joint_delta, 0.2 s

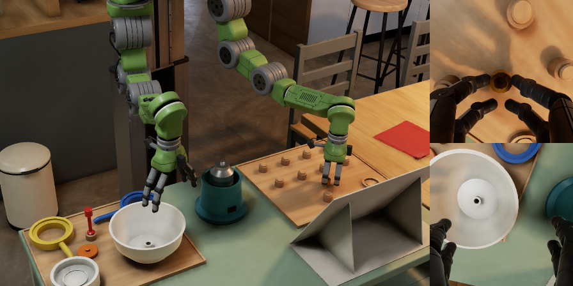R joints 23 -5 88 35 108 162 -13, 493 -368 184, 0 0 -100, -14 99 0, 126, tips 18 -74 147, 18 74 147, -18 74 147, -18 -74 147. L joints -1 16 49 34 138 122 82, 603 192 35, 0 0 -100, -56 83 0, 25, tips 18 19 147, 18 -21 146, -18 -12 144, -18 13 144. Torso joints 652. Base. Camera 1540 -1131 1144, -64 56 -53, 65 76 2

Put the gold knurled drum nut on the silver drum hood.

R500499501500500500500500r500500500 L487481540507470548505485t500494498i500509498m500500500r500500500 B500500500
